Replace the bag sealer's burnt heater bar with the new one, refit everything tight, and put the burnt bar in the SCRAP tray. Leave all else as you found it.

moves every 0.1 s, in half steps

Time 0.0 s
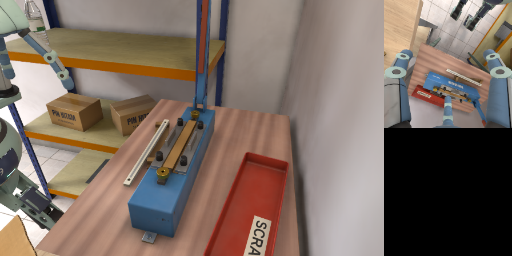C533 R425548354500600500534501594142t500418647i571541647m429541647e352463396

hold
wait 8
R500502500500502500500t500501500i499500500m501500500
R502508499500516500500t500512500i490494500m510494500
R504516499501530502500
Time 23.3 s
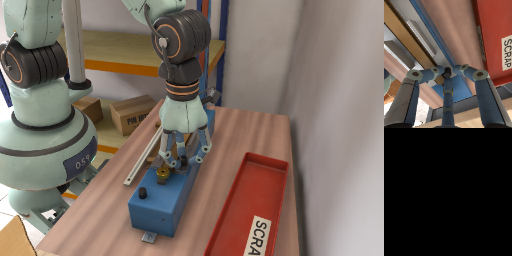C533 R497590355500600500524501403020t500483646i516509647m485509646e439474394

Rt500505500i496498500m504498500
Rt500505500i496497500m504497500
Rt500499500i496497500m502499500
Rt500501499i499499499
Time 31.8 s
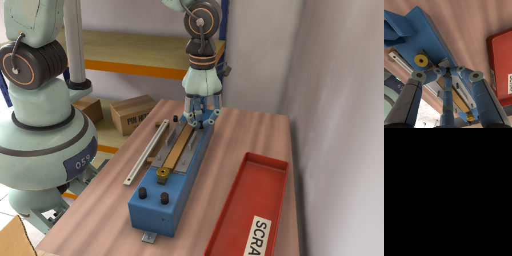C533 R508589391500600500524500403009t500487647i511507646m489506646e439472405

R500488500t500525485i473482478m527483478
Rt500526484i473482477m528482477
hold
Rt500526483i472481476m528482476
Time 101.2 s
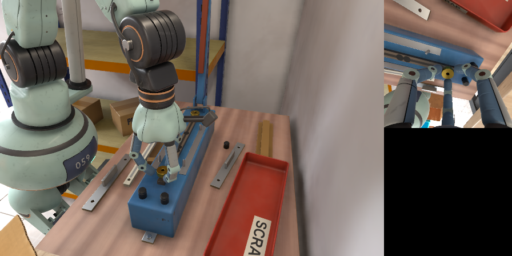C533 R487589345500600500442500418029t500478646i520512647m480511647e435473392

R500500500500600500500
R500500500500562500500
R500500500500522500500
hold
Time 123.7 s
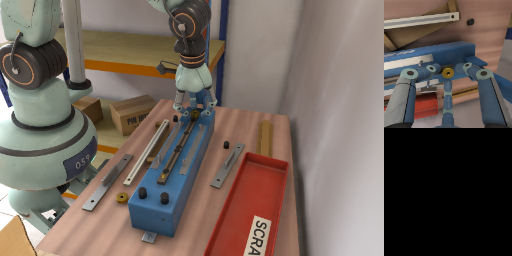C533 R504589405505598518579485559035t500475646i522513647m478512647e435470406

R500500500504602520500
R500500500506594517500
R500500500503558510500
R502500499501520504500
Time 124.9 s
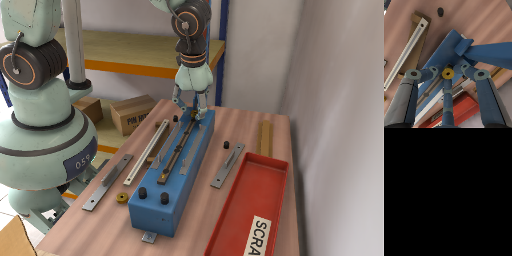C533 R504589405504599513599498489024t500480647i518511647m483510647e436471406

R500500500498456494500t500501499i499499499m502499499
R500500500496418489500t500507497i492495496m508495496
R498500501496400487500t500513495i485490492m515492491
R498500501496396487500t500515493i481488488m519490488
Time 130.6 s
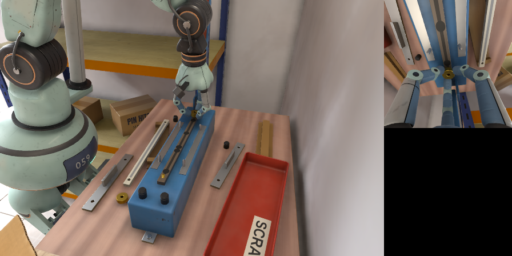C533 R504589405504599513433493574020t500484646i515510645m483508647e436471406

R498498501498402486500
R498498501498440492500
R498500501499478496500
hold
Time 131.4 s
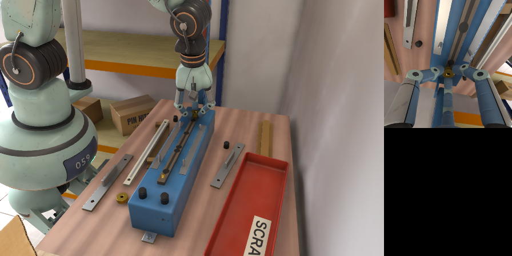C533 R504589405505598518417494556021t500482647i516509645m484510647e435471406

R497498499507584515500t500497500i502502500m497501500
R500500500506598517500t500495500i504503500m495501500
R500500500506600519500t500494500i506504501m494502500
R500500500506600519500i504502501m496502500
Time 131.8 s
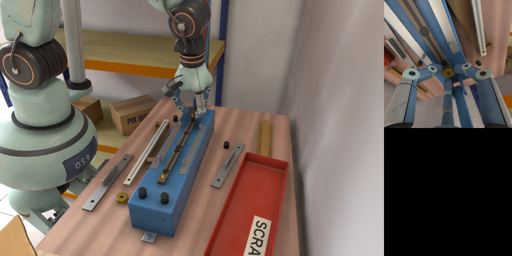C533 R504589405505598518476483596032t500476647i521512646m479511647e435470406

R500500500506602519500t500498500i501501501
R500500500504602520500m500501500
R500500500504602520500
R501500502506602519500i501500500
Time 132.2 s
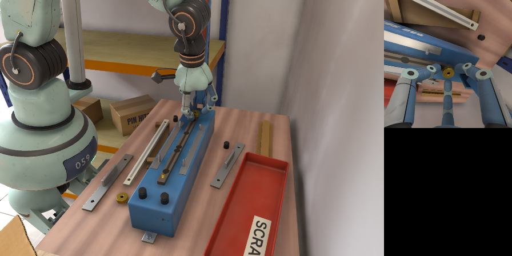C533 R504589405506598518551482584034t500475647i521513647m478513647e435470406

R500500500506600519500i501500500
R500500500506600519500
R500500500506600519500
R500500500506600519500
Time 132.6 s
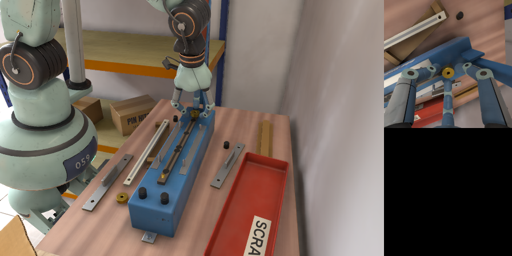C533 R504588405505598518593489534034t500475647i522512646m478513647e435470406

R500500500506594519500
R500500500504560511500
R502500499501522504500i500501500
hold
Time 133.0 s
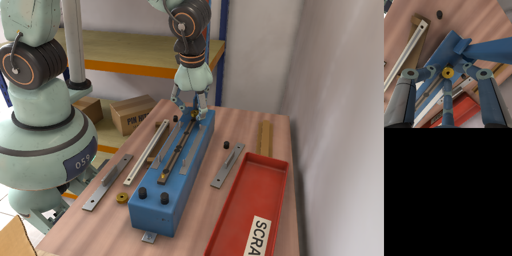C533 R504588405505598518599497489034t500475647i522512647m478513647e435470406

R500500500
R500500500498500501500t500505500i496498500m505497500
R499502503494500502500
R501506502490500503500t500505500i496497500m505497500
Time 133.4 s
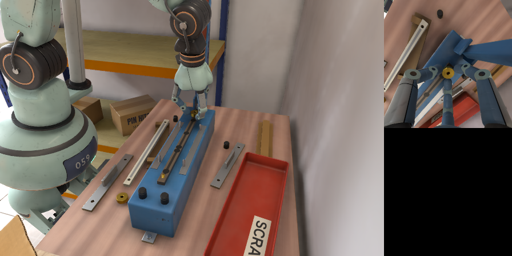C533 R504589405504599516599497489026t500479647i519511647m482510647e435470406

R501504502492500502500t500505500i496497500m505497500
R500500500496492499500t500505500i496497500m505497500
R500500500498456492500t500501499i498499499m502499499
R500500500496418489500t500507496i491495495m509495495
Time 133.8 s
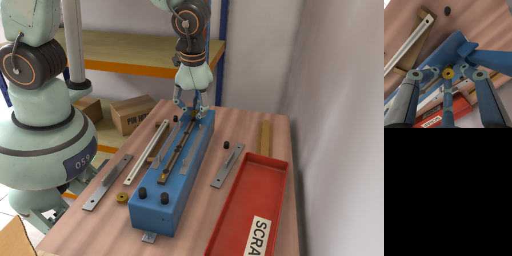C533 R504589405504599513599494511023t500481647i517510647m484509647e435470406

R500500500496400487500t500512493i485491491m516491490
R500500500496394487500t500515493i481488489m520489488
R500500500496394487500i482488489m520490488
R500500500498396486500
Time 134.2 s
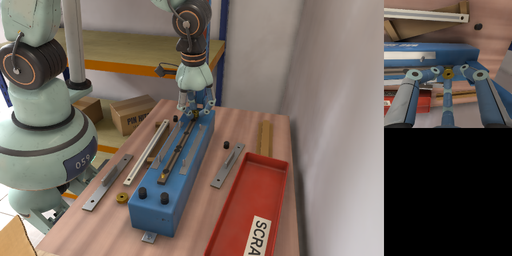C533 R504589405504599513569488572020t500483646i516510646m484508647e436471406

R500500500497396484500
R500500500495396485500i483487490
R500498500495396485500
R500500500496396487500
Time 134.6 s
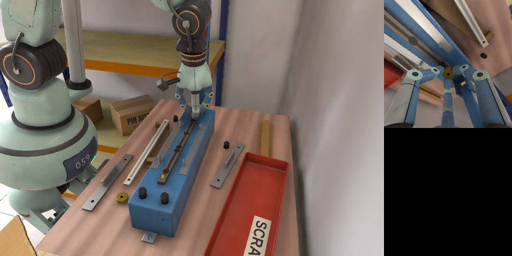C533 R504589405504599513497487599020t500483646i515510646m484508647e436471406

R499500498496396487500
R499500498497396484500
R499500498497396484500
R499500498496402487500
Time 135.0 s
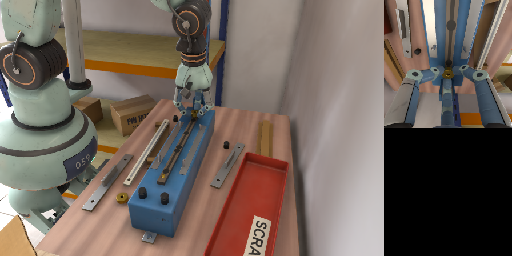C533 R504589405504599513421495561020t500483646i515510646m484508647e436471406

R499500498498438492500i485487491m521491488
hold
R499500498501496497500
hold
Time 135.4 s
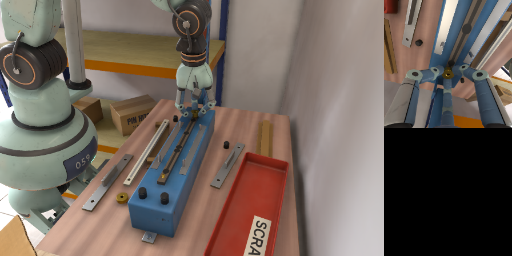C533 R504589405504599513411497545020t500482646i515509645m484508647e436471406

hold
R499496498506512500500t500511495i489491494m517494491
R499494498511526501500t500504498i496497498m506498497
R499494496511554507500t500499500i500501500m499500500
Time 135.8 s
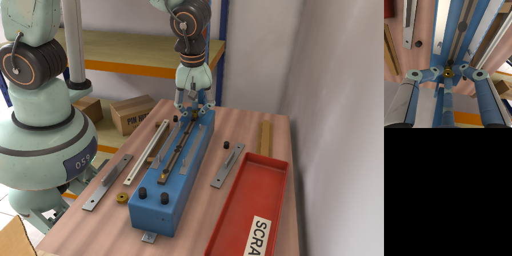C533 R504589405505598517418494557021t500482646i516509646m484510647e435470406

R499498498509584514500t500497500i502502500m496500500
R500500500506598517500t500495500i503503500m495501500
R500500500504600520500t500494500i505504500m494503500
R500500500506600519500t500496500m496503500
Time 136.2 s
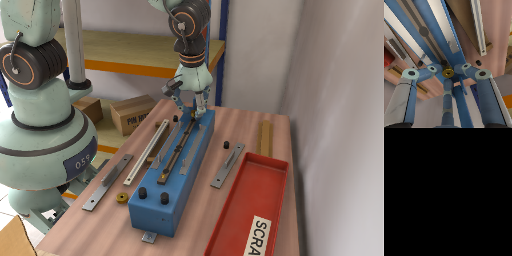C533 R504588405505598518477484596032t500476647i520512646m479511647e435470406

R500500500506602519500i502501501m498502500
R500500500506600519500m500501500
R500500500504600520500
R500500500504600520500
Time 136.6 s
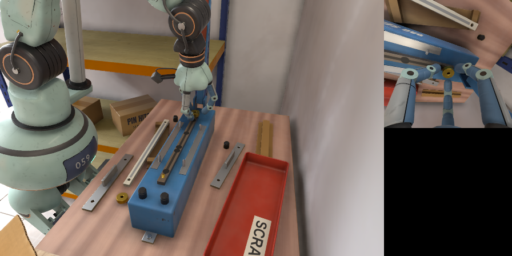C533 R504588405505598518543482588035t500475646i521513647m478513647e435470406

R500500500506600519500
R500500500506600519500
R500500500506600519500
R500500500506600519500
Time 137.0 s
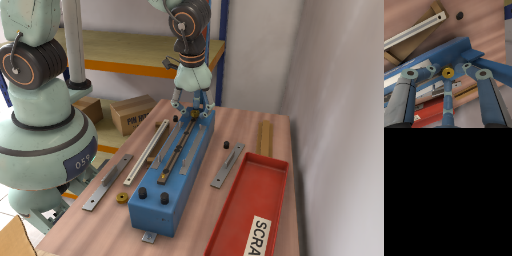C533 R504588405505598518596490525034t500475646i521512647m478513647e435470406

R500500500506594517500
R500500500504560511500
hold
hold
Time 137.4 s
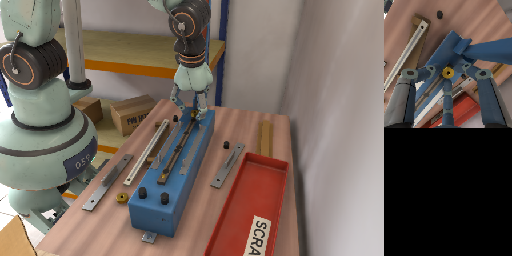C533 R504588405505598518599497489034t500475646i521512647m478513647e435470406

hold
R501502502494500502500t500505500i495497500m505497500
R501504502489500504500
R503504501t500505500i495497500m505497500
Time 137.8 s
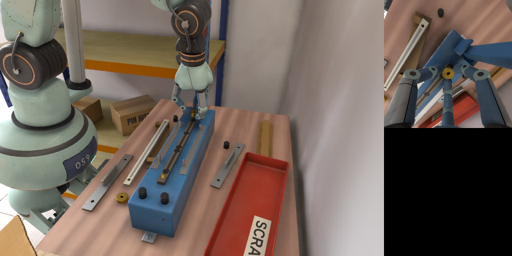C533 R504589405504599514599498489027t500478646i518511647m481511647e435470406

R502502499497492499500t500505500i495497499m505497499
R499500498498456492500t500505500i499500499m505497499
R500500500496418489500t500499500m502499500
R500500500496400487500t500506497i491494496m507496497
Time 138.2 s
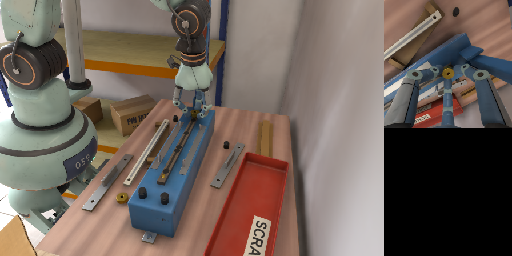C533 R504589405504599513595492530023t500480647i517511647m484509647e436471406

R500500500496396487500t500511494i484489491m514493492
R500500500496396487500t500516492i479486488m520490488
R500500500496396487500i480485488
R500500500495394485500m519491489
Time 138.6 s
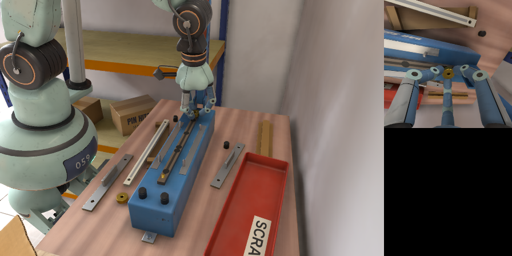C533 R504589405503599513545487588020t500482646i515511646m485508646e436471406

R500500500497396484500i482485489
R497498499497396484500t500514494m520492489
R499500498495394485500
R499500498496396487500
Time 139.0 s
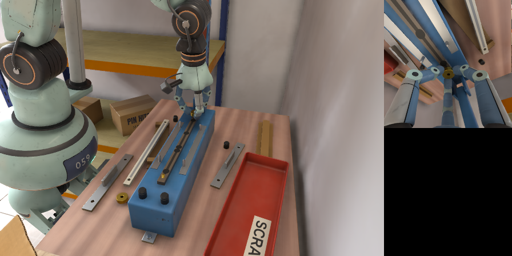C533 R504589405504599513477488597020t500483646i515510646m484509647e436471406

R499500498496396487500
R499500498495396485500
R499500498497402484500m521491487
R499500498499438490500
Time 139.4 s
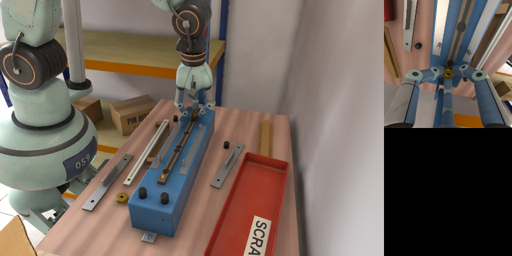C533 R504589405504599513413497549020t500483646i515509646m484509647e436471406

hold
hold
hold
R499496498506508500500t500507497i491493496m511495495
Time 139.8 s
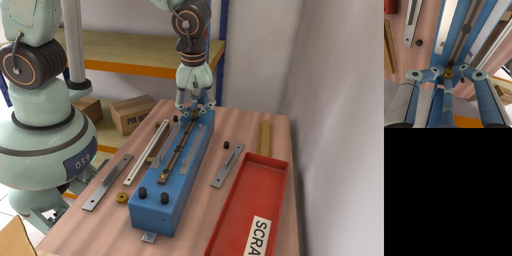C533 R504589405504599514411497546020t500482646i515509646m484509647e436471406

R499494498511522501500t500501500i499500500m500499500
R501494497511554507500t500498500i501501500m498501500
R499498498507586515500t500496500i503503500m496502500
R500500500506600517500t500494499i504504499m494503499
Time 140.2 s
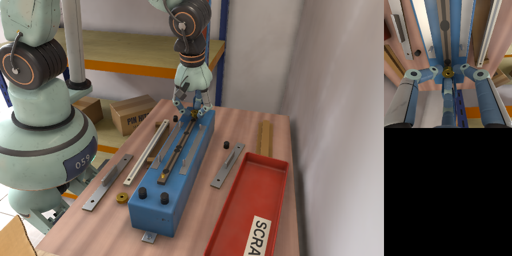C533 R504588405505598518443488581027t500479647i518510647m481511647e435470406

R500500500506600519500t500495500i505503500
R500500500506598519500i503502500m497501500
R500500500504600520500m499500500
R500500500504600520500
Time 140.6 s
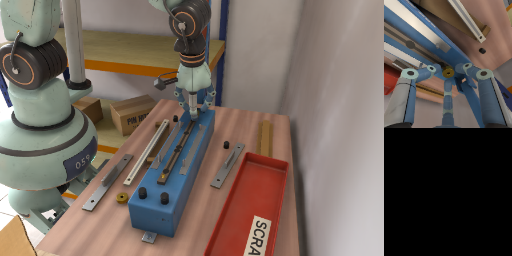C533 R504588405505598518515482597035t500475647i521513646m478513647e435470406

R500500500506600519500m501500500
R500500500506602519500
R500500500506600519500
R500500500506600519500
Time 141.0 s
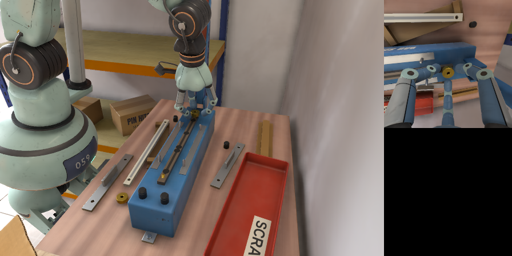C533 R504588405505598518580485558034t500475647i521513646m478513647e435470406

R500500500504600520500
R500500500504600520500
R500500500506594517500
R500500500503560510500
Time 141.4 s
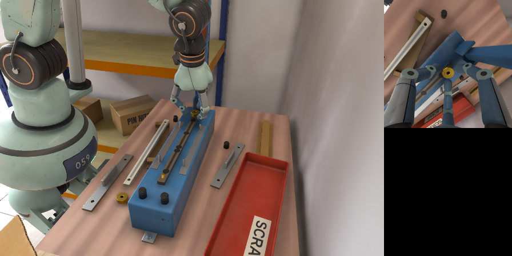C533 R504588405505598518600496493034t500475647i521513646m479513647e435470406

hold
hold
hold
R500504500495500504500t500505500i497497500m504497500
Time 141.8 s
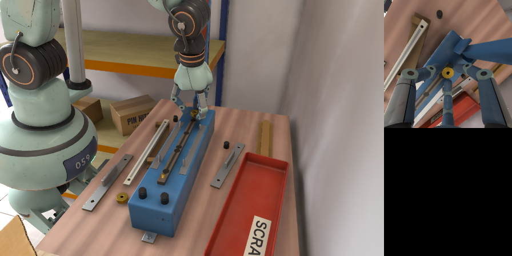C533 R504588405505598517599497489034t500475647i521513646m479513647e435470406

R501506502491500505500
R501504502492500502500t500505500i496497500m504497500
R500500500497492499500t500505500i496498500m505497500
R500500500498456494500t500505500i496498500m505498500
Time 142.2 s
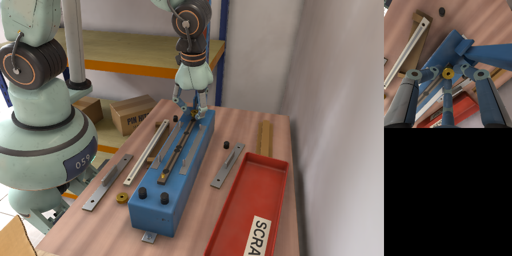C533 R504589405504599513600497496023t500481647i518510647m483509647e436471406

R500500500496418489500t500500499i501500500m502499500
R502500499495400485500t500506497i493495496m507496496
R500500500497396484500t500511495i485490492m514492492
R500500500496394487500t500516492i480488488m519490488
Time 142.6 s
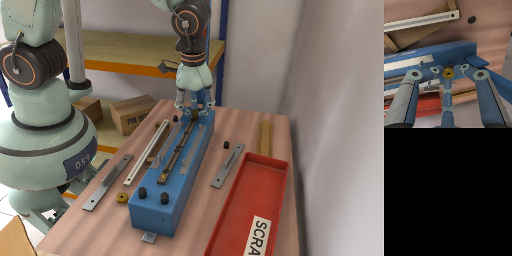C533 R504589405504599513576488564021t500482646i516511646m484508647e435470406

R500500500496394487500t500515493m519491489
R500500500496394487500i482487489
R500498500497396484500
R500498500497396484500m520491489
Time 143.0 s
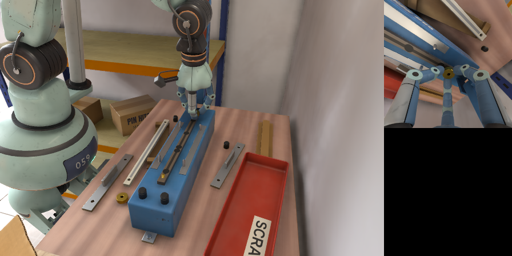C533 R504589405504599513506486599020t500483646i516511646m484508647e436471406

R498500501495396485500
R498500501495396485500
R500500500496396487500i484487491m521491488
R499500498496394487500
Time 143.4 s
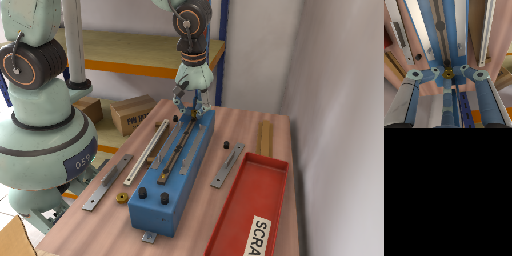C533 R504589405503599513434493575020t500483646i515510645m484508647e436471406

R499500498498400486500
R497500499499438490500
hold
hold
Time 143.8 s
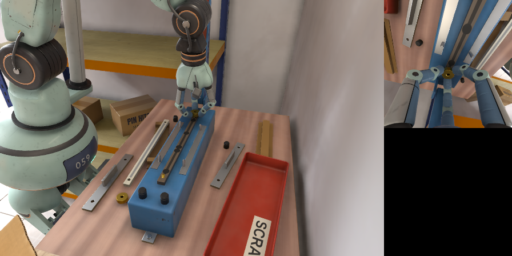C533 R504589405504599513411498545020t500483646i515509645m484508647e436471406

R499500498500500500500i486488491m522492487
R499498498502502499500t500511495i489491494m517494491
R499496498506510500500t500504498i496497498m506498497
R499494496511522501500t500499500i500501500m499500500
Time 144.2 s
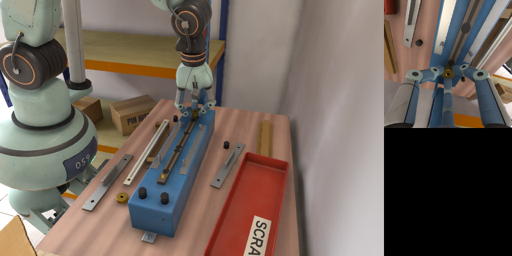C533 R504589405504599515412497547021t500482646i516509645m484509647e436471406

R499494496511554507500t500497500i502502500m497501500
R499498498507584515500t500495500i504503500m496501500
R500500500506598519500t500494500i506503501m494503500
R501500502506600519500t500496500i503502501m496503499
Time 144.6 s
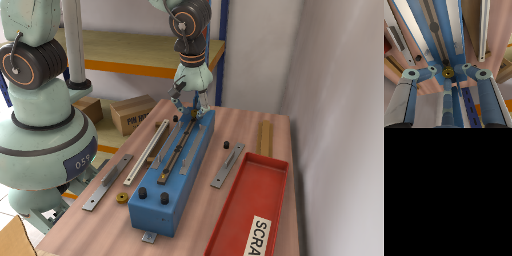C533 R504588405505598518459485590032t500476647i521512646m478511647e435470406

R500500500504602520500m499502499
R500500500504600520500
R500500500506600519500i501500500
R500500500506600519500
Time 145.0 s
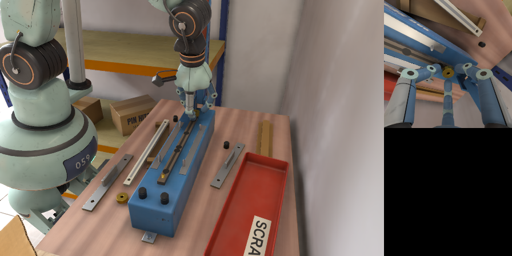C533 R504588405505598518534481592034t500475646i521513646m478513646e435470406

R500500500504602520500
R500500500504600520500
R500500500506602519500
R502500499506600519500
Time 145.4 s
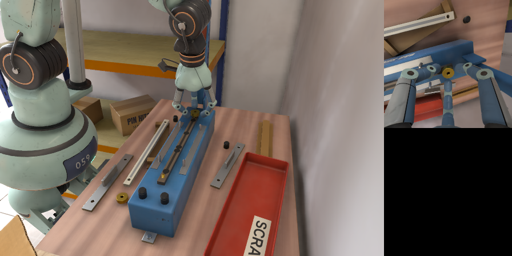C533 R504588405505598518590487542034t500475646i522512646m478513646e435470406

R500500500504600520500
R500500500504594518500
R500500500503558510500
R500500500501520504500
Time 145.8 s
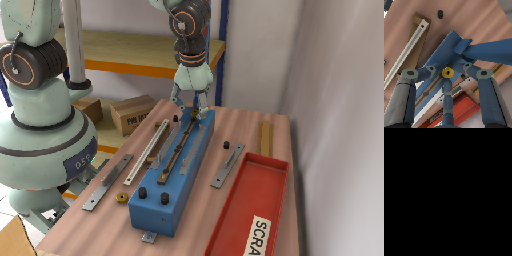C533 R504588405505598518599497489034t500475646i522512646m478513646e435470406

hold
hold
R501502502494500502500t500505500i496498500m504498500
R501506502490500503500
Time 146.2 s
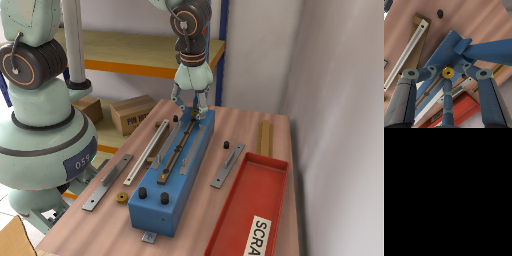C533 R504588405504599516599497489033t500476646i521512646m479512646e435470406

Rt500505500i496498500m504498500
R500502500497492499500t500505500i496498500m504497500
R500500500498456492500t500502500i496498500m504497500
R500500500496418489500t500499500i501500500m504497500
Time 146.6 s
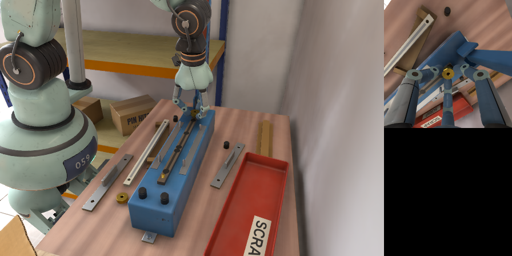C533 R504589405504599513599494512023t500481647i517511647m483509647e436470406

R500500500496400487500t500504499i497498499m503499499
R500500500496396487500t500510496i490493495m510496495
R500500500495394485500t500515493i482488490m517492490
R500500500495396485500t500515492i481487488m519491488
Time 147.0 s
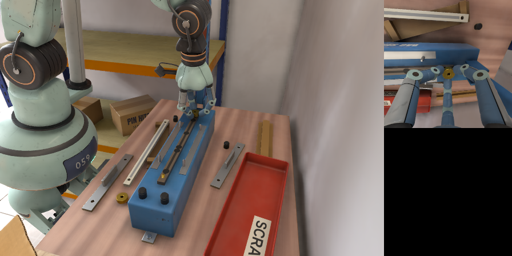C533 R504589405504599513569488572020t500483646i516511647m484508646e436471406

R500498500495396485500m519491489
R500498500498396486500t500514493
R500498500498396486500
R500498500495396485500
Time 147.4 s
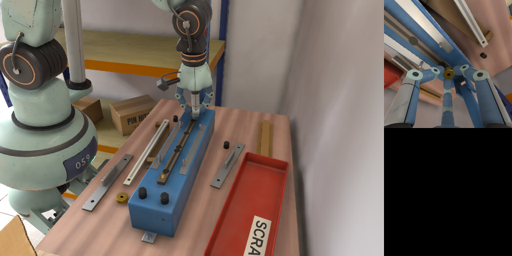C533 R504589405504599513487487598020t500483646i515511646m484508646e436471406

R500498500495394485500
R500498500495396485500i484487490m520492488
R500498500497394484500
R498498501498402486500
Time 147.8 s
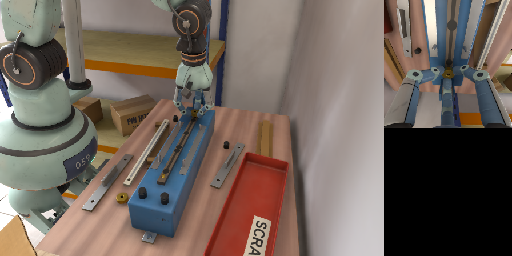C533 R504589405504599513420495560020t500483646i515510645m484508647e436471406

R499500498498438492500
R499500498499478496500
Ri486487492m522492488
hold
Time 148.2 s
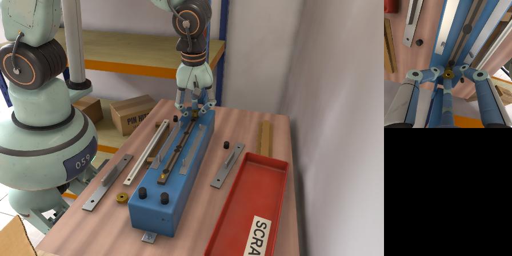C533 R504589405504599513410498544020t500483646i515510645m484508646e436471406

R499498498502502499500t500511495i489490494m517494491
R499496498506510500500t500504498i496497498m506498497
R499494496511524501500t500499500i500501500m499500500
R499494498511556507500t500497500i502502500m497501500
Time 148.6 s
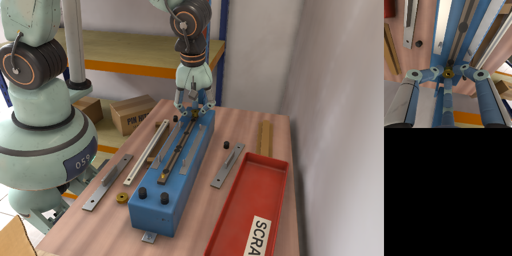C533 R504588405505598517414495552022t500482646i516510646m483510647e435470406

R499498498507584515500t500495500i503503500m495501500
R500500500506596519500t500494500i505503500m495502500
R500500500506602519500t500496500m497502500
R500500500504602520500i502500501m499502500
